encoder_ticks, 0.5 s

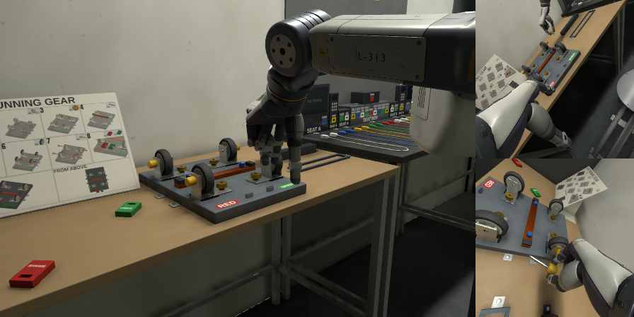R joints 120 63 -131 113 84 -37 23, 536 -252 936, -2 2 -100, 87 49 0, 7, tips 15 31 124, 16 62 126, 7 45 63, -10 43 56, -22 41 51. L joints 107 89 -101 125 111 -62 -30, 400 295 992, 0 0 -100, -47 88 0, 96, tips 15 12 123, 24 -106 124, 6 -106 125, -10 -40 66, -21 -39 60. Torso joints 651. Base. Camera 328 891 1164, 23 -94 -25, -97 -24 -2
3412,2762,561,3335,3007,1625,2311,7,15,31,124,16,62,126,7,45,63,-10,43,56,-22,41,51,3270,3063,902,3469,3315,1338,1711,96,15,12,123,24,-106,124,6,-106,125,-10,-40,66,-21,-39,60,651,0,0,2048

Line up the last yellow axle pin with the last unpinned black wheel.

3339,2673,702,3572,2679,1218,3147,0,17,49,119,18,45,120,7,45,63,-10,42,56,-22,42,51,3269,3063,902,3468,3316,1338,1710,96,15,12,123,24,-106,125,6,-106,125,-10,-40,65,-21,-39,60,651,0,0,2048
